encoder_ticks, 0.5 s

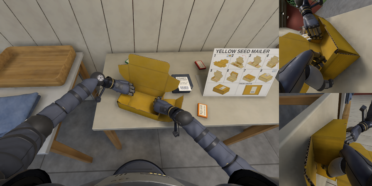R joints 1 30 -35 105 18 -30 -58, 502 -126 32, 77 -16 -61, 16 99 -4, 0, tips 17 44 121, 22 56 126, 5 52 125, -13 50 121, -27 49 109. L joints 39 27 -51 74 85 -55 -99, 576 81 46, 44 -18 -88, 30 95 -4, 49, tips 15 -15 124, 21 -83 126, 4 -74 125, -13 -75 122, -28 -77 109. Torso joints 765. Base. Head 0 55. Camera 121 0 686, 58 0 -82, 0 -100 0
2065,2393,1652,3246,2252,1712,1387,0,17,44,121,22,56,126,5,52,125,-13,50,121,-27,49,109,2488,2360,1472,2887,3010,1422,924,49,15,-15,124,21,-83,126,4,-74,125,-13,-75,122,-28,-77,109,765,0,0,2048,2049,2673

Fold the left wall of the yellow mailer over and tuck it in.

2043,2382,1656,3226,2215,1754,1374,1,21,76,101,19,31,113,5,41,118,-12,47,119,-27,49,109,2491,2355,1466,2867,3000,1423,911,38,15,-20,124,21,-78,126,4,-68,125,-13,-71,122,-28,-73,109,764,0,0,2048,2049,2673
